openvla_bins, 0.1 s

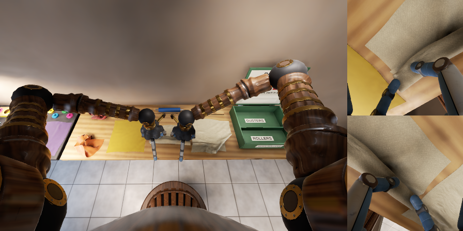R 60 149 894, -1 48 88, 99 10 -4, 40, tips 0 -29 179, 146 0 158, 0 30 179, -146 0 158. L -125 143 895, 2 49 87, 99 -10 3, 39, tips 0 29 178, 146 0 158, 0 -29 179, -146 0 157. Base. Head 0 56. Camera 871, 0 -56 -83

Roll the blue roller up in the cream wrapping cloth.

128 126 128 128 128 128 57 128 128 128 128 128 128 128 128 128 128 128 128 128 126 128 128 128 128 53 128 128 128 128 128 128 128 128 128 128 128 128 128 128 128 128 128
